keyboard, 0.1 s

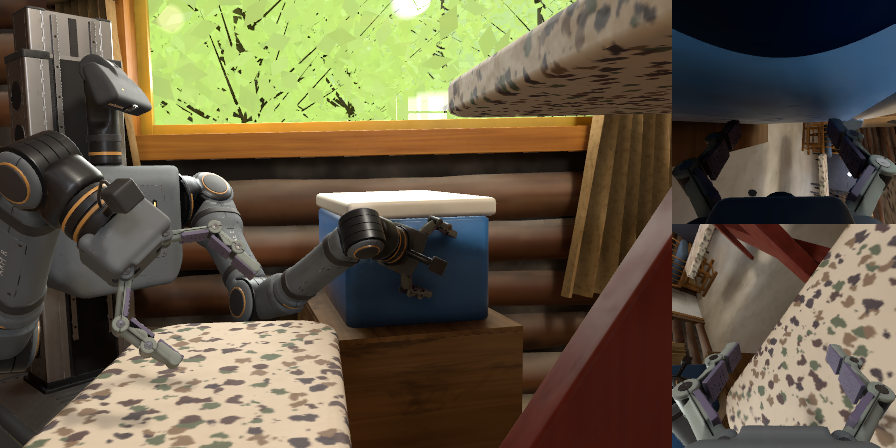R -118 144 546, 76 65 -5, -55 60 -59, 106. L 188 180 1029, 66 34 67, 40 -91 7, 106. Camera 696, 0 10 100, 100 2 0

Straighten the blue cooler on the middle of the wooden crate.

R> x1 L> d1 r1 s11 k1
